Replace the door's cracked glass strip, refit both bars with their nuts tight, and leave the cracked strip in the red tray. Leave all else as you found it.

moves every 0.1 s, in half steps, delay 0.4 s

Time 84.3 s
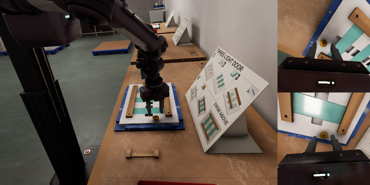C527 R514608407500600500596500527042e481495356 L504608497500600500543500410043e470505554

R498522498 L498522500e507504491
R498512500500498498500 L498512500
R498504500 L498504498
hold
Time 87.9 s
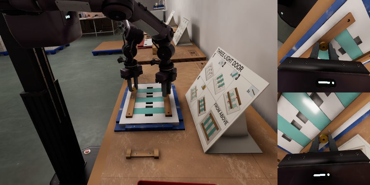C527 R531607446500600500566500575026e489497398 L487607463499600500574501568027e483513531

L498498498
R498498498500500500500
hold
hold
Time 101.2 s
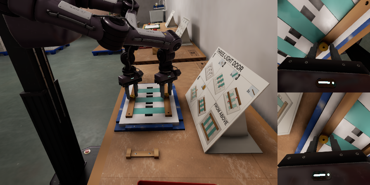C527 R531611451499600499424499435037e481520402 L487612453500600500424500435037e488510520

R496498498502388500500e509476505 L498498500500388500500e490518503
R498496498502388500500 L498500500500388500500e498504498
R498496498500386500500 L498500500500386500500e504496496
R496498498500386498500 L498500498500386500500e502500496
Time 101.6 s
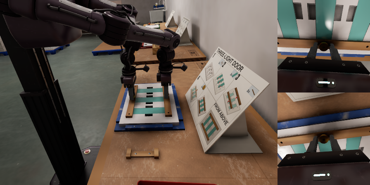C527 R531611451499600499500499400037e483516402 L487612453501600500501500400037e485516522

R496498498502388500500 L498498498500388500500e504496496
R498498498502390500500 L498498498500388500500
R496498500502388500500 L498498498500388500500e500500498
R496498498500386500500 L498500500500386500500e504494498
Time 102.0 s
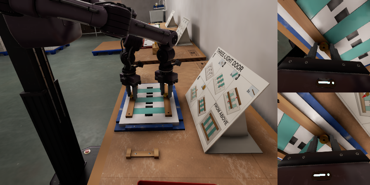C527 R531611451500600499577500436037e485511403 L487612454500600500577500436037e484518523

R498496498500388500500 L498498500500386500500e504494498
R498498498500396500477 L498498500500394500477
R496498498500434500500 L498498498500434500500
R496498498500476500500 L496500500500476500500
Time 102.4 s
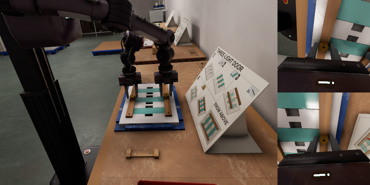C527 R531612451500600500599500517037e486506403 L486612453500600500599500517037e484518522

hold
L500498498
hold
hold
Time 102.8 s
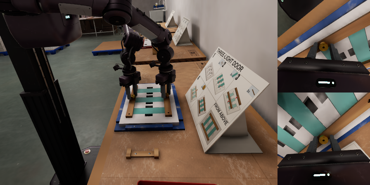C527 R531611451500600500563500578037e487501405 L486612454500600500563500578037e483519523

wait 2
R498498498500548500500 L500498498500548500500
R498498498500596500500 L500498498500598500500e517472490
R498498498500612500500 L500498498500612500500
R498498496500614500500 L500498498500614500500
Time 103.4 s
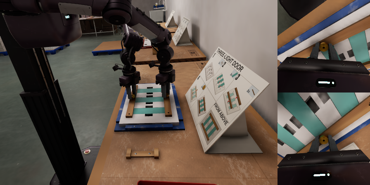C527 R531611451500600500561500579027e487501405 L486612454500600500561500579027e483520523

R498498496500614500500 L498498498500616500500e517466484
R496498496500612500500 L498498498500614500500
R496498496500612500500 L498498498502614500500
R496498496498614500500 L498498498502614500500
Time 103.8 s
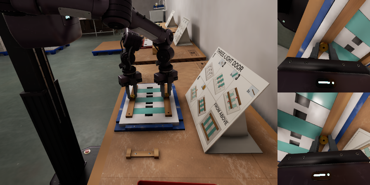C527 R531611451500600500595500532027e487505404 L486612454500600500594500533027e486515522

R494498497498614500500 L498498498500614500500e514464481
R494498497498612500500 L498498498500614500500
R494498499498612500500 L498498498500612500500
R494498499500612500500 L498498498500612500500e512462473
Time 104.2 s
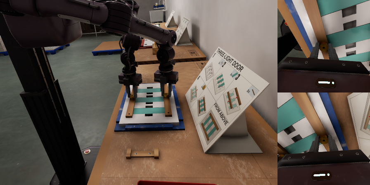C527 R531611451500600500586500448027e485510402 L487612454500600501586500449027e489508519

R492498499500612500500 L498498498500612500500
R492498501500612500500 L498498498500614500500e506474481
R492498501500612502500 L498498500500614498500e503486492
R492498501500612502500 L498498500500612498500e500500498
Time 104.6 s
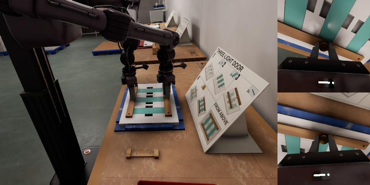C527 R531611451500600500515500401027e484515402 L487612453500600500516500401027e492501514

R494498503500612502500 L498498500502612500500e498508502
R494498503500612502500 L498498500502614500500e500502500
R494498503500614500500 L498498500500614500500e500500500
R496498502500614500500 L498498500500614500500e500500502
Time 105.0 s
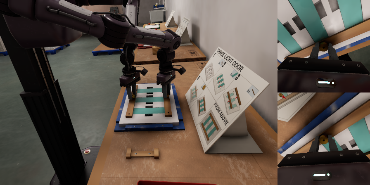C527 R531612451500600499434500424027e482519401 L487612453501600500435500424027e493495510

R496498502500612500500 L498498500500612500500e500502500
R496498502500614500500 L498498500500614500500e501494494
R498498502500614500500 L498498500500614500500
R498498502500606500510 L498498500500606500510
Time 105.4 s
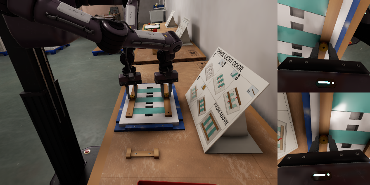C527 R531612450500600500400500502027e480523400 L487612453500600500400500501027e493495511

R500498502500566500500 L498498500500566500500
R500498502500524500500 L500498500500524500500
hold
hold
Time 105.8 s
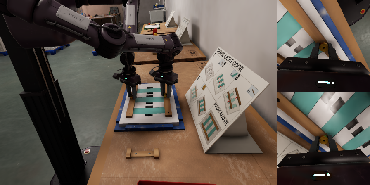C527 R531612451499600500437500578027e477527401 L486612453500600500437500577027e494493509

R498498500
hold
hold
hold
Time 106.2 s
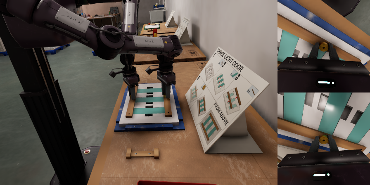C527 R531612451499600500463500593035e477528401 L486612453500600500463500593036e494490506

R498498498502450498500 L498500500500452498500
R498498500502402500500 L498500500500402498500
R498498498500388500500 L498500500500388500500
R496498500500388500500 L498498500500388500500
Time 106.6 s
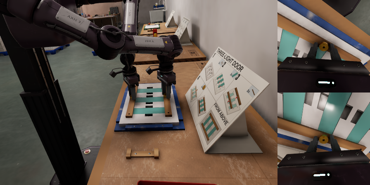C527 R531612451499600500463500593037e477528401 L487612453500600500462500593037e494490506

R496498498500388500500 L496498500500386500500
R498496498502388500500 L498500500500386500500
R498496498502388500500 L498500498500388500500
R498496498500386500500 L498500498500388500500
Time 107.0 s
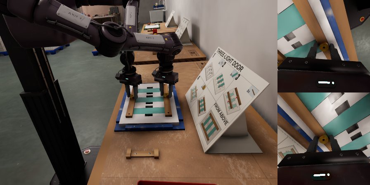C527 R531612451499600500412499547037e478525401 L487612453500600500412500547037e493496511

R496498498500386500500 L498500500500388498500
R496498498502388500500 L498498500500386498500
R496498498502388500500 L498498498500386500500e489526511
R498496498500386498500 L498500498500388500500
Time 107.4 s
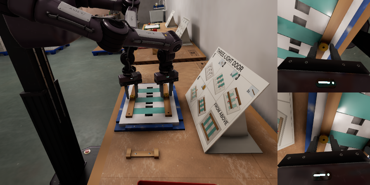C527 R531612451499600500407499463037e480522401 L487612453500600500407500463037e490504517

R498498498500388498500 L498500500500388500500
R496498498502388500500 L498498500500386500500
R496498500502386500500 L498498498500386500500
R498498498500388500500 L498500498500388498500e496508498
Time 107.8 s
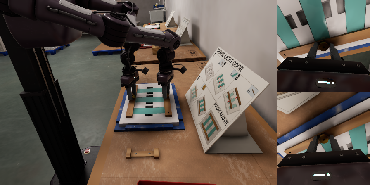C527 R531612451499600499468499405037e482518402 L487612453501600500469500405037e487512520

R498496498500388500500 L498500500500388500500
R498496498502388500500 L498498500500388500500e502498496
R496498498500386500500 L498500500500386500500e504496496
R496498498500386500500 L500498498500388500500e504496496
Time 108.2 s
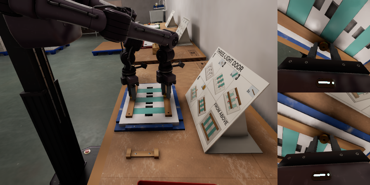C527 R531612451500600500552500415037e484514401 L486612453500600500553500415037e484519523

R496498500502388500500 L498498500500388500500e498504500
R498498498502388500500 L498498498500386500500e500500498
R496498498500388500500 L496498498500386500500e502496498
R496498498500396500477 L498498498500396500477e504496498
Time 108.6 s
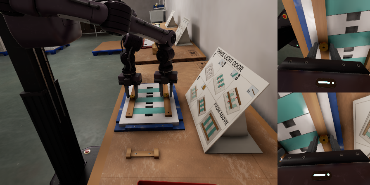C527 R531612451500600499599500485037e485510402 L487612453500600500599500485037e484518522

R498498498500434500500e501482516 L498500500500434500500
R498496498500476500500 L498498500500476500500
hold
L498500498
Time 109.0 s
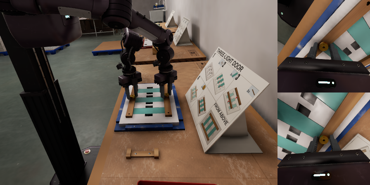C527 R531612451500600500576500565037e487504404 L486612453500600500576500565037e484518522

hold
hold
hold
hold
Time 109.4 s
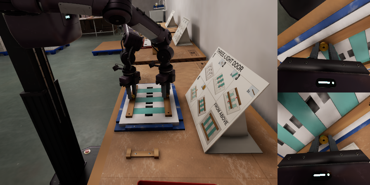C527 R531611451500600500561500579027e487501405 L486612454500600500561500579027e484518523

R498500498500548500500 L498500498500548500500
R498500498500596500500 L498500498500596500500
R498500498500612500500 L498500498500612500500e519466486
R498500498500614500500 L498500498500612500500
R498500498500614500500 L498500498502612500500
R496500496500612500500 L498500498502614500500
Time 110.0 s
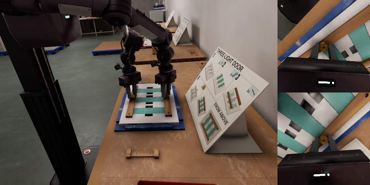C527 R531611451500600500579500561027e487502405 L486612454500600500579500561027e484518522

R496500496500612500500 L498500498500614500500e514466483
R496500496500614500500 L498500498500614500500
R494500497498614500500 L498500498500612500500
R494500499498612500500 L498500498500612500500e512466479
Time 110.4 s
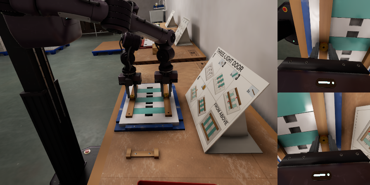C527 R531612451500600500598500478027e486508403 L487612454500600501598500479027e488511519

R494500499500612500500 L498500498500614500500
R494500499500612500500 L498500498500614500500
R494500499500612500500 L498500498500612500500
R494500499500614500500 L498500498500612498500e504482482
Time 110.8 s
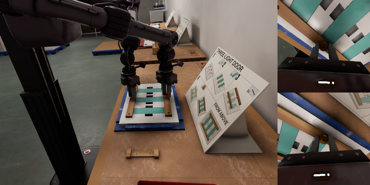C527 R531612451500600499546500411027e484513402 L487612453500600500547500412027e491503516

R494500501500614502500 L498500498500614498500e502494496
R494500501500612502500 L498500498500614500500e498508504
R494500501500612500500 L498500500502612500500e500502502
R494500503500614500500 L498500498502614500500e500504498
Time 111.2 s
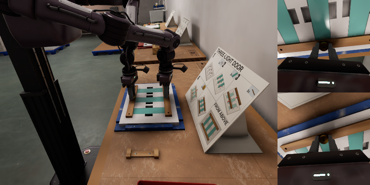C527 R531612451500600499462500407027e483517401 L487612453500600500463500407027e493496511

R494500503500614500500 L498500498502614500500e500504500
R496500502500612500500 L498500498500612500500e500502500
R496500502500612502500 L498500498500612500500e502496496
R496500502500612500500 L498500500500614500500e500502498
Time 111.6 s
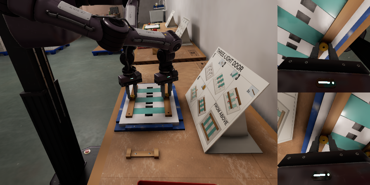C527 R531612451500600500405500469027e481521401 L487612453500600500405500469027e493495510

R498500502500612500500 L498500500500614500500
R498500502502606500510 L498500500500606500510
R498500502502566500500 L498500500500566500500
R498500500500524500500 L498500500500524500500
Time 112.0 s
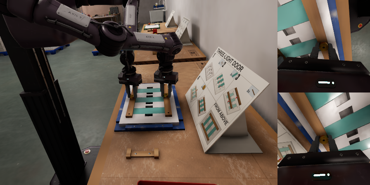C527 R531612451499600499415500553027e479525401 L487612453500600500415500552027e493495510

hold
hold
hold
R498496500
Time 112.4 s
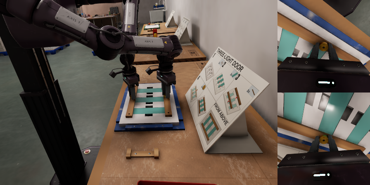C527 R531612451499600500462500592027e477528401 L487612453500600500462500592027e494491507

hold
hold
hold
R496498500502452500500 L498498498500452500500
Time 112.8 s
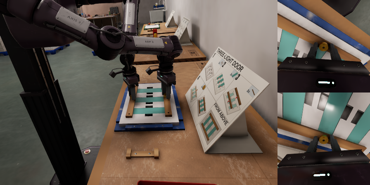C527 R531612451499600500462500593037e476528401 L486612453500600500462500593037e494491507

R496498500502404500500 L498498498500404500500
R498496498500390498500 L500500500500388500500
R498498498500388500500 L500500500500386498500
R498498498500386500500 L498498500500386498500
R498496498502388500500 L498498498500388500500
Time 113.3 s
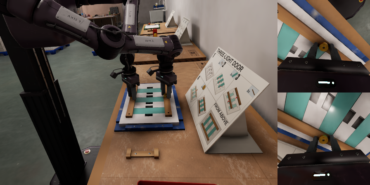C527 R531612451499600500440499580037e477527401 L486612453500600500440500580037e494493508

R496498498500388500500 L498500498500388500500
R496498498500386500500 L498500500500388500500
R496498498502386500500 L498500500500388500500
R498496498502388500500 L498498500500386498500
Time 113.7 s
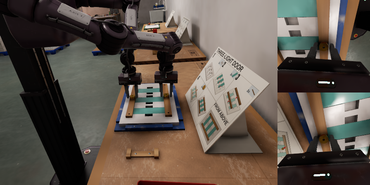C527 R531612451499600500400499506037e479523401 L487612454500600500400500505037e492501515

R496498498500388500500 L498498498500388498500
R498498498500388498500 L498500498500388500500
R498498498502388500500 L498500498500386500500
R498496498502388500500 L498498498500386500500
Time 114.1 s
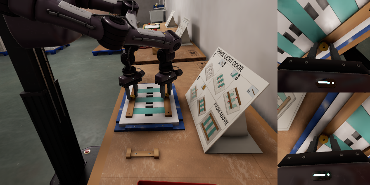C527 R531612451499600500431499427037e481520401 L487612454500600500431500427037e489509519

R496498500500388500500 L498498500500388500500e490518503
R496498498500386500500 L498500500500388500500e500502498
R496496498502386500500 L498500500500388500500e502496496
R498498498502388500500 L498498498500388500500e502498496
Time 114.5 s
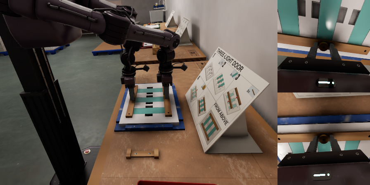C527 R531612451500600499511500401037e483516402 L486612453501600500512500401037e485517522

R498498498500388500500 L498498498500386500500e504496496
R496498500500386500500 L498500500500386500500e502500498
R496496498502388500500 L498498500500388500500e502498496
R496498498502388500500 L498498500500388500500e498504498
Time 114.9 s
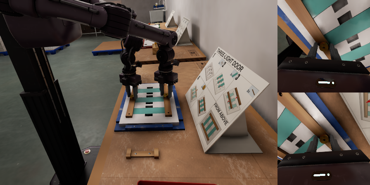C527 R531612451500600500583500445037e485512402 L487612454500600500583500444037e484519523

R498498498502388500500 L498498498500388500500e500500498
R498498498500394500477 L498500498500394500477
R498498498500434500500 L498498498500434500500e496506500
R496498498500476500500 L498500500500476500500
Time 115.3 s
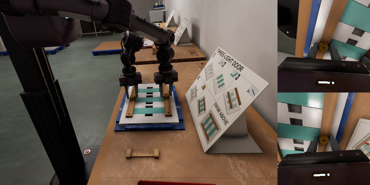C527 R531612451500600500596500528037e486507403 L487612454500600500596500528037e484518522

hold
R498498498
hold
hold
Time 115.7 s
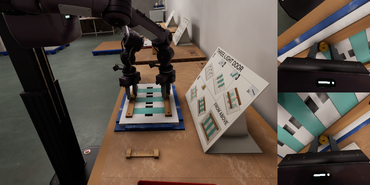C527 R531612451499600500562500579026e487502405 L486612454500600500562500579037e483520523

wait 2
R498498498500550500500 L498498498500548500500
R498498498500598500500 L498498498500596500500
R498498498500612498500 L498498498500612500500e519470488
R498498498500612500500 L498498498500612500500
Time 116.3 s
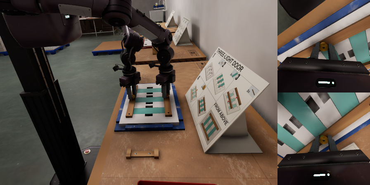C527 R531612451500600500561500579025e487502405 L487612453500600500561500579025e483520523

R496498498500612500500 L498498500500612500500
R496498498500612500500 L498498500500612500500e517464484
R496498496498612500500 L498498500502614498500
R496498496498612500500 L498498498502614498500
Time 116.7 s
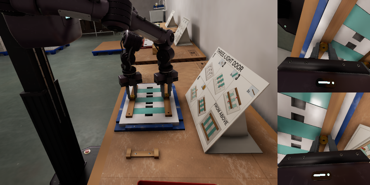C527 R531612451500600500598500522025e486506403 L487612453500600500598500522025e486516521

R494498497498614500500 L498498498500612500500
R494498499500614500500 L498498498500612500500
R494498499500612500500 L498498498500612500500e512464477
R494498499500610500500 L498498498500612500500
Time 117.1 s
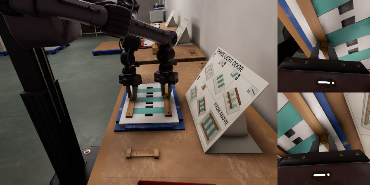C527 R531612451500600500580500440025e485511402 L487612453500600501580500439025e489508518

R494498499500612500500 L498498498500614500500
R494498499500612502500 L498498498500612500500
R494498501500614502500 L498498498500612500500e505482486
R494498501500612502500 L498498498500612500500e500500500
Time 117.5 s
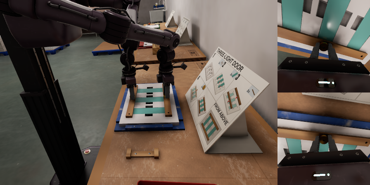C527 R531612451500600500505500400025e483516401 L487612453500600500506500400025e492501514

R494498501500612502500 L498498498500614500500e498508504
R494498501500612502500 L498498498500614498500e500500498
R494498503500614502500 L498498498500614498500e500500498
R496498502500612502500 L498498498500610500500e500502500
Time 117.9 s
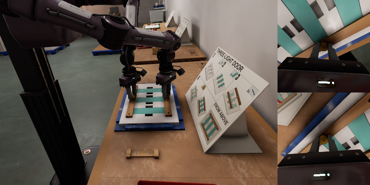C527 R531612451500600500427500432025e481520401 L487612453500600500427500431025e493495510

R496498502500600502500 L498498498500600500500e500502500
R496498502500590500500 L498498498500590498500e500502500
R496498502500578500500 L498498498500578498500
R498498502500568500500 L498498498500570500500
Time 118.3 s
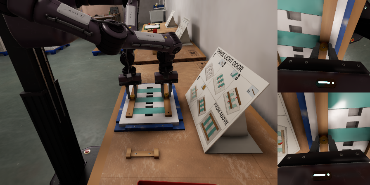C527 R531612451500600500401500512025e479523400 L487612453500600500401500511025e493495510

R498498500500558500500 L498498500500560500500
R498498500502548500500 L498498500500548500500
R498498500502530500500 L498498500500528500500
L498498500500512498500
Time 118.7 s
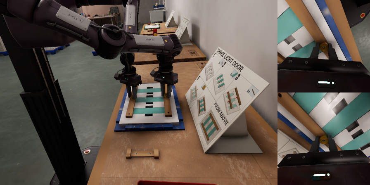C527 R531612451500600500427500569025e477527400 L487612453500600500427500568025e493495510

R496498500500506500500
hold
L498498500500504500500
hold
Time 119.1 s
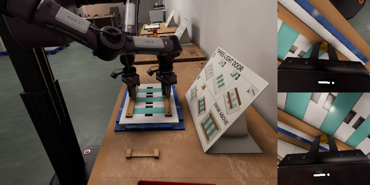C527 R531612451499600500448500586026e476528401 L486612453500600500448500585026e494491507

R496498500500504500518 L498498500500504500519
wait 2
R496498500500502500500
R498498498
hold
